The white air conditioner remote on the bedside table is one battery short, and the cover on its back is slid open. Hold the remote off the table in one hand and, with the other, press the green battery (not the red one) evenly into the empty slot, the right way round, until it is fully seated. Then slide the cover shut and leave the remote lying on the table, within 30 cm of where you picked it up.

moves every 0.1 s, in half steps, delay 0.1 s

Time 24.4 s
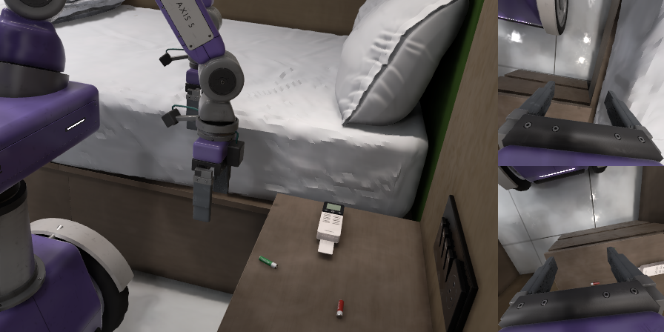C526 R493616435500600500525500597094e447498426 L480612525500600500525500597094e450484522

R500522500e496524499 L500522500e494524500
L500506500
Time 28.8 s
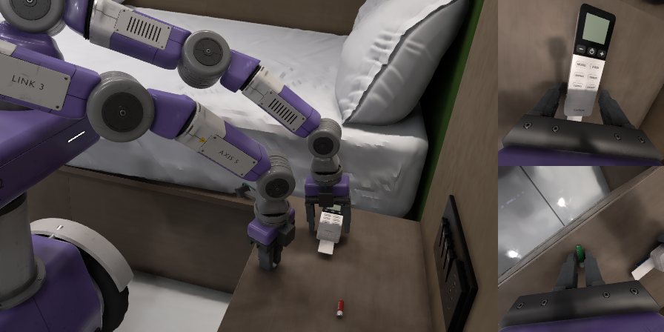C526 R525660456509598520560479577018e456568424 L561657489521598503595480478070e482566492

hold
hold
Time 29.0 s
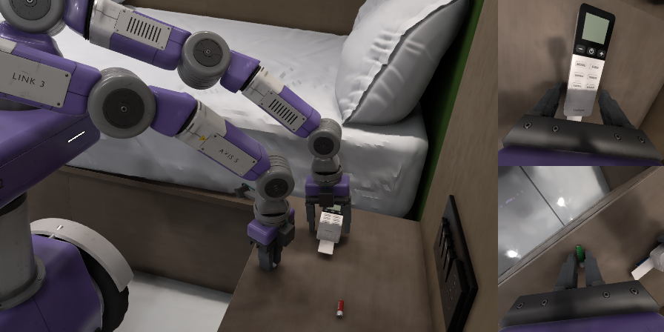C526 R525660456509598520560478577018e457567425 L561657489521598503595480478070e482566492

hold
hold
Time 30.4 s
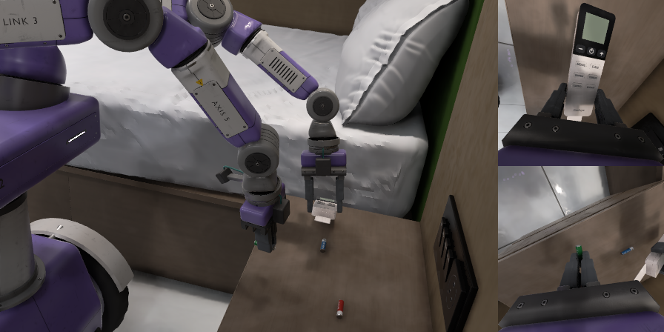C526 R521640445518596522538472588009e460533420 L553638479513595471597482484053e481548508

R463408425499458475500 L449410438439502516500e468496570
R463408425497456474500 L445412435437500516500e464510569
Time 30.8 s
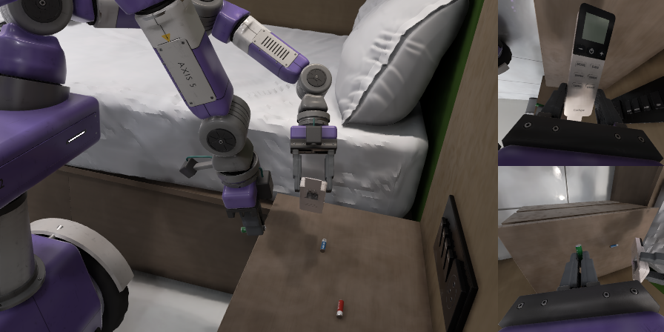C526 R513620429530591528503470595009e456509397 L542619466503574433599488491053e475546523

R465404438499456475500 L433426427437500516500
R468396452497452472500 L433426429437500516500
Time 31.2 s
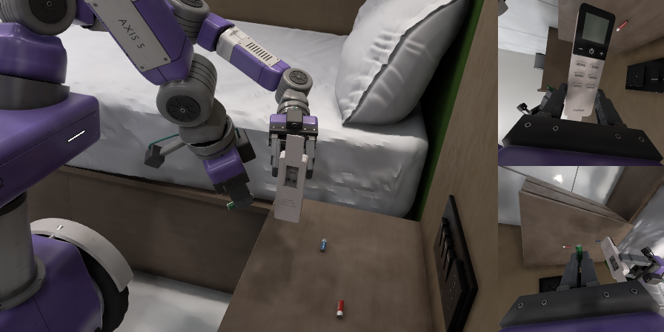C526 R506598416537585538465475590009e441495373 L528603450497537407600496495053e467553534

R471386477498448468500 L435432436437500516500
R471386477499448466500 L436438441439500516500
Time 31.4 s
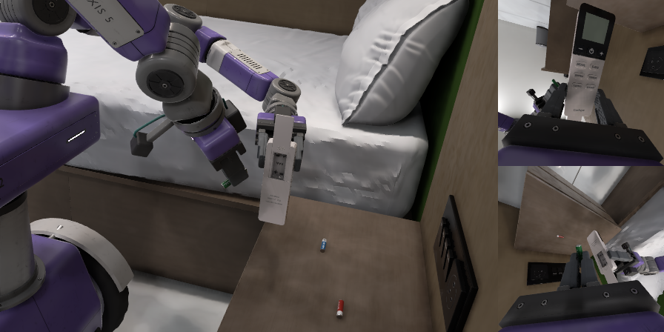C526 R502586413540580544445482582009e431491363 L520595443495514401600501495053e463560537

R472392480498448468500 L437442443440500514500
R475402485500450471500 L436444445440500514500
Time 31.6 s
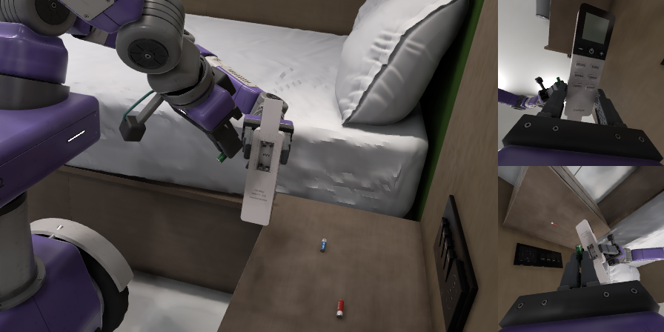C526 R499573411540576551429491570009e421489354 L513588437495491400600506495053e459570538

R485432502501458475500 L439446450440500514500
R497468520502468480500 L443450453442500515500e462596456
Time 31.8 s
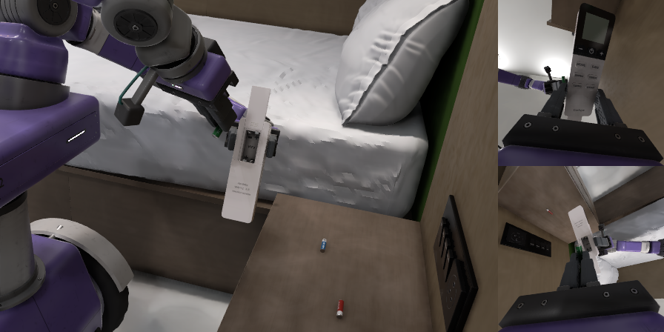C526 R496564409539572557417500556009e413489349 L506582431497469405599510493053e454582535

R505498535500474484500e517524490 L454462462455500512500e479562463
R509514542499478487500 L470476475471500508500e492532475
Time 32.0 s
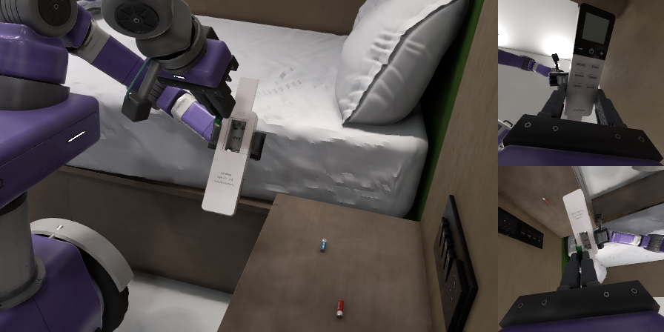C526 R496562412537569562411506546009e412491346 L500577426499450414599514491053e450592531

R508516538501486490500 L483486487484500504500e497512487
R506514522502492494500
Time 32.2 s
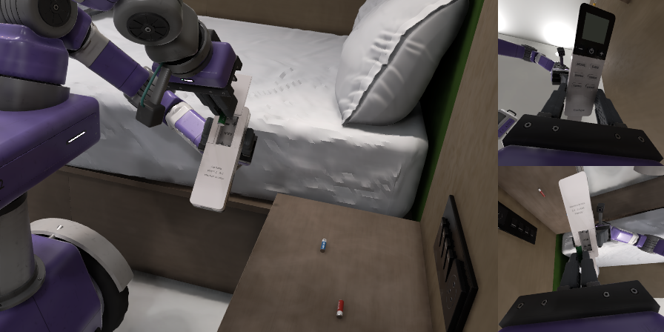C526 R497563417535568564408510539009e415493346 L498575424500442418598515490053e449596528

R501506511501496498500
R501502504
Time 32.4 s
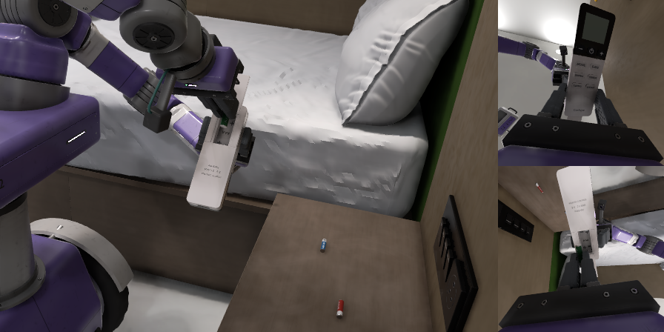C526 R498565419535567566408512537009e418495345 L497574423501441419598515490053e449597527

hold
hold
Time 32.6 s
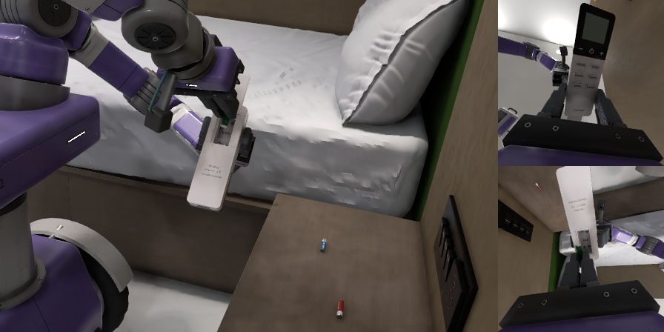C526 R498565419535567565408512537009e418496345 L497575424501441419598515490053e449597527

R501506502
R502512507
R503522511
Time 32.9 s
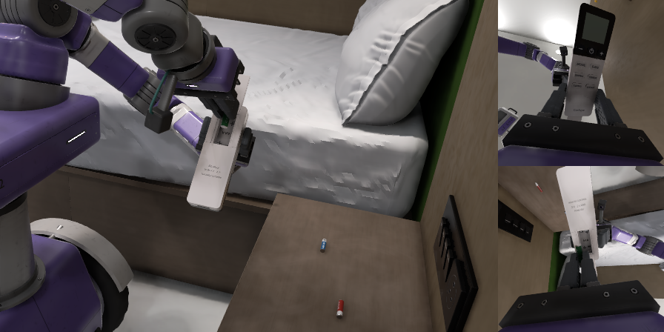C526 R498565419535567565408512537009e418496345 L497575424501441419598515490053e449597527

R503528513
R503526513
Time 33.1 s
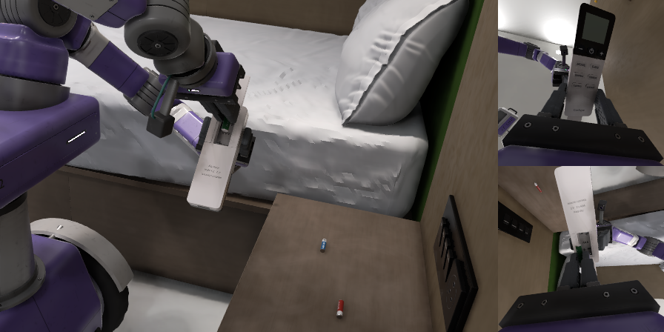C526 R498567420535567565408512537009e420497346 L497575424501441419598515490053e449597527

R501518513
R500512506
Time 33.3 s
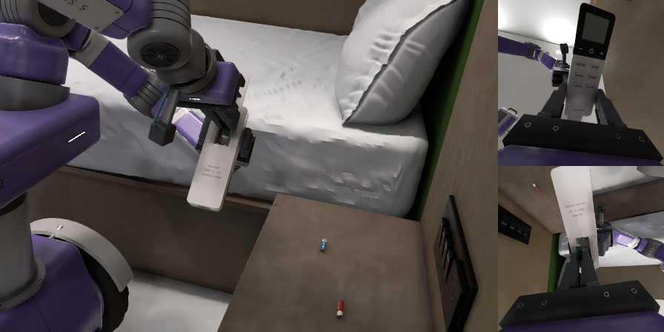C526 R498570422535567566408512537009e422498346 L497575423501441419598515490053e449597527

R501508504498500499500
R500508500
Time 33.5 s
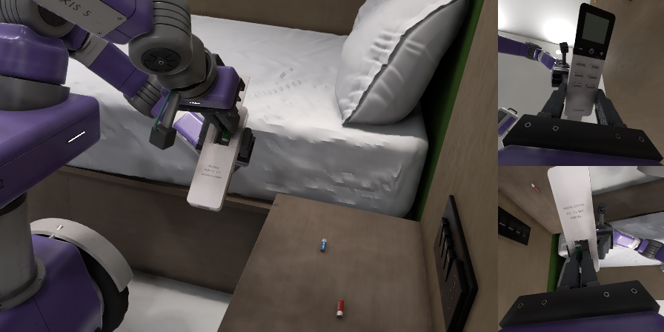C526 R498572423535567565408512537009e423499346 L497575424501441419598515490053e449597527

R499508498
R498510493
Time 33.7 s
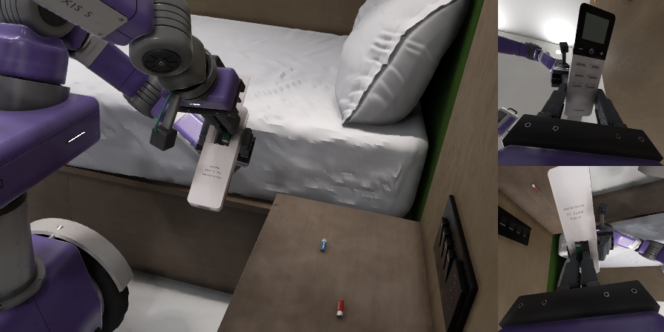C526 R499572423535568565408513537009e423498347 L498575424501441419598515490053e449597527

R499510496
R500506500
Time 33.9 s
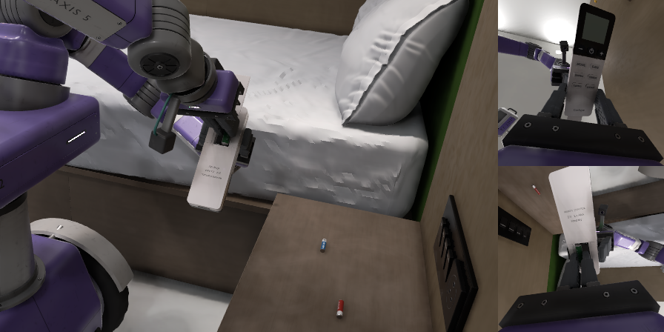C526 R498573422535567565408512537009e423499346 L497575424501442419598515490053e449597527

R501500502
R501498502
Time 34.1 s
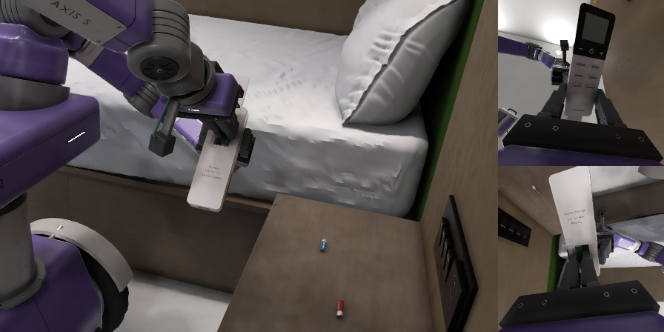C526 R498574422535568565408512537009e423499346 L497575423501442419598515490053e449597527

R501498502500500500510
R501498502500500500505
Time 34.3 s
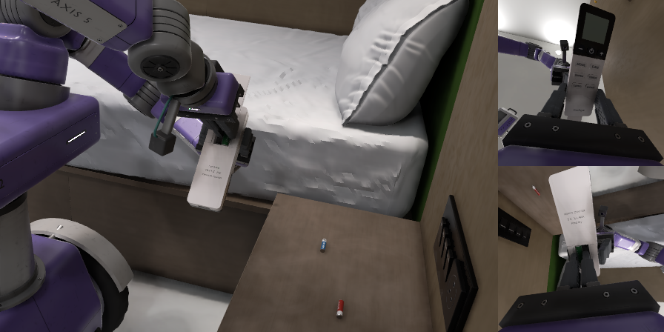C526 R498574422535568565408512537009e424499346 L498575424501442419598515490053e449597527

hold
hold
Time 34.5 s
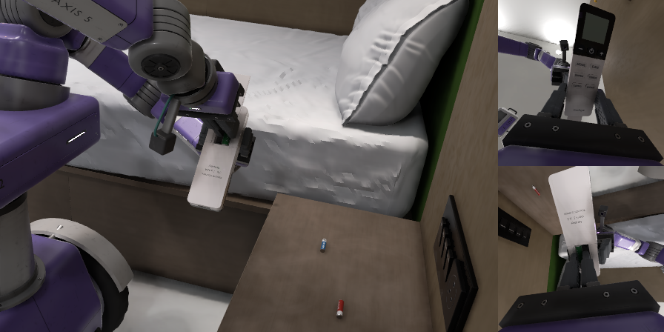C526 R499573422535568565408512537009e424499346 L498575424501441419598515490053e449597527

hold
hold
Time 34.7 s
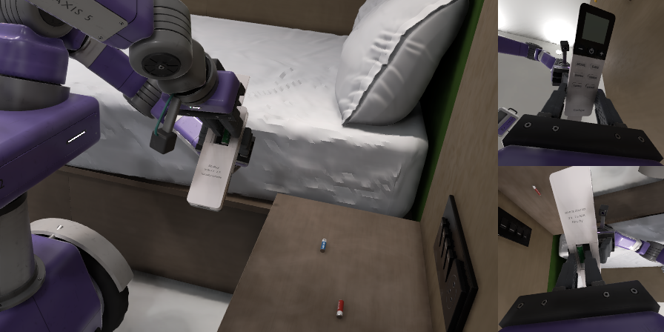C526 R499573422535568565408512537018e424499346 L497575424500441419598515490053e449597527

hold
R498498499
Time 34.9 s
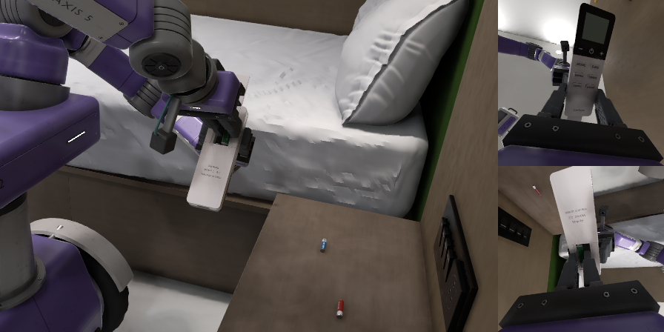C526 R499573422535568565408512537014e424499346 L497575424500441419598515490053e449597527

R497496497
R496492491
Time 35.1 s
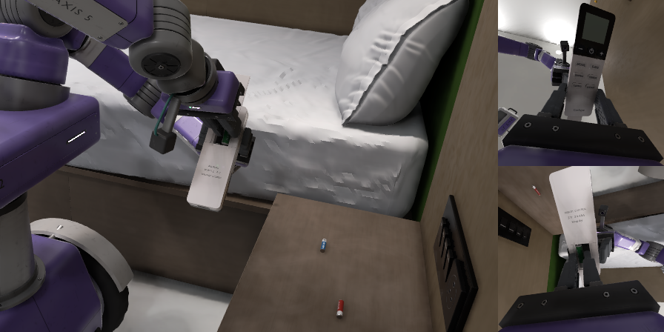C526 R499573422535568565408512537014e423499346 L497575424500441419598515490053e449597527

R493490488498500501500
R493494490496500501500
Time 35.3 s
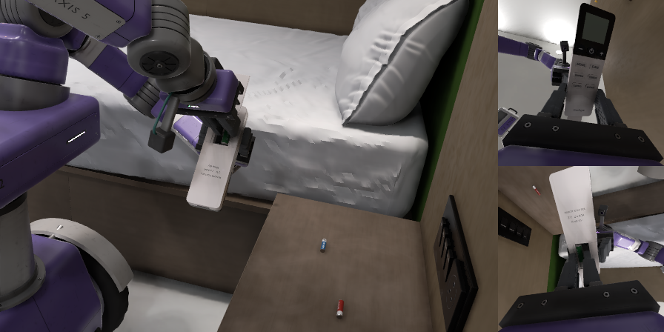C526 R498572422535568565408512537014e423498346 L497575423500441419598515490053e449597527

R493498494496500501500
hold
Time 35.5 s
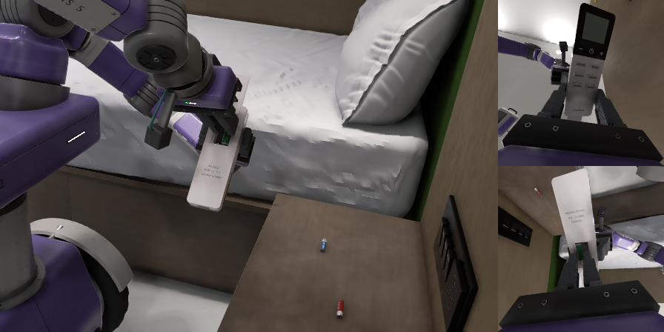C526 R497572420535569564408513537014e421497346 L497575424500441419598515490053e449597527

hold
R500500500500500500486
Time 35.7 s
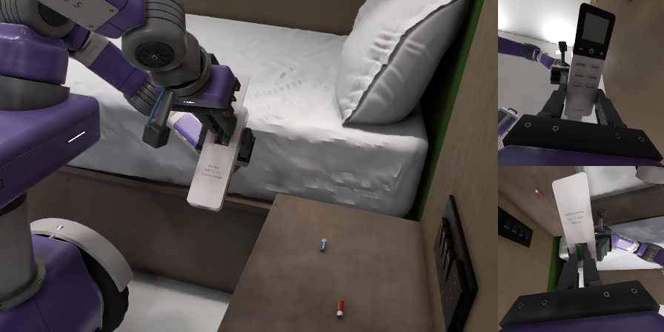C526 R497572420534570563408513536014e421496347 L497575424501441419598515490053e449597527

hold
hold
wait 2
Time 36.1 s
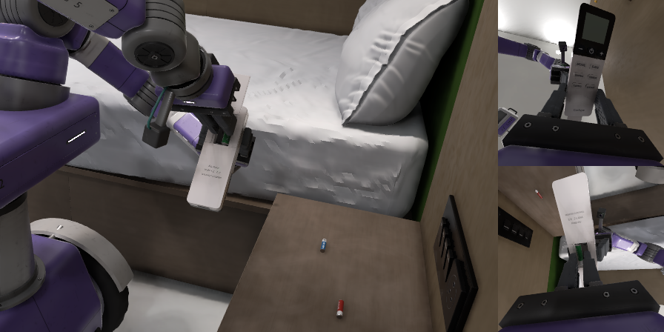C526 R497572420534570563408513536007e421496347 L497575424501441419598515490053e449597527

hold
hold
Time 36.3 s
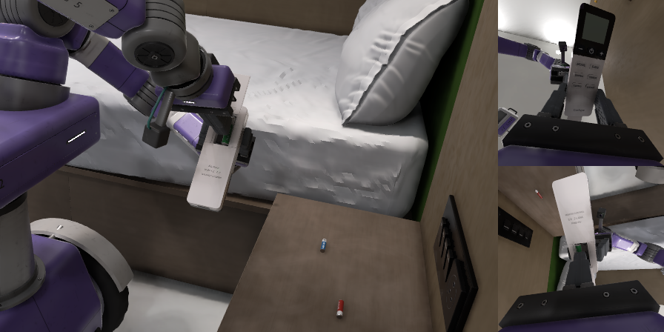C526 R497572420534570563408513536000e421496347 L497575424501441419598515490053e449597527

R499504504
R500506506
R502510509
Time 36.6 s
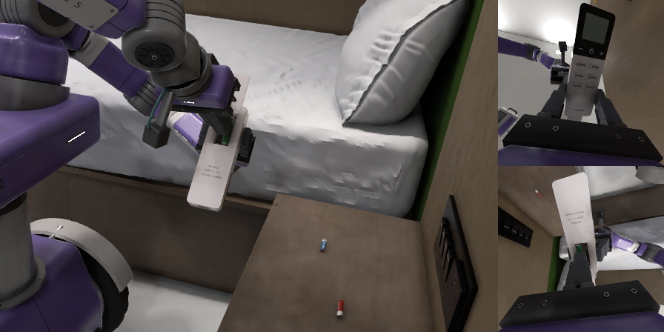C526 R497572420534570563408513536000e421496347 L497575424500441419598515490053e449597527

R503512511
R504514514
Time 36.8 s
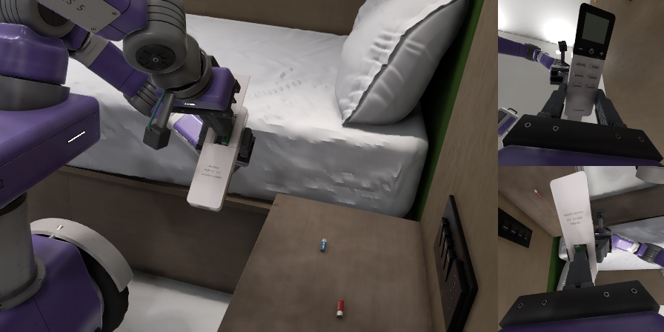C526 R497573421534570563408513536000e422497347 L497575424501441419598515490053e449597527

R502516515
R502516515499500502500
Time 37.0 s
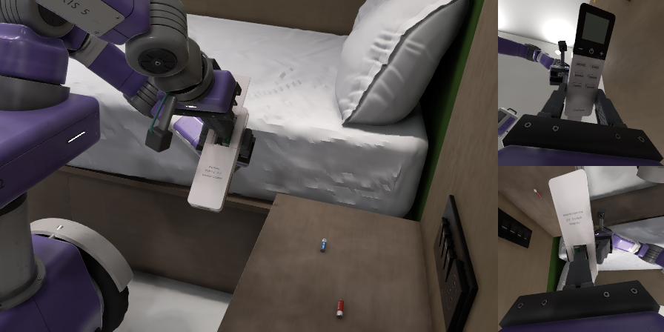C526 R498574422535570563408513537000e423497348 L498575424501442419598515490053e449597527

R501512511
hold
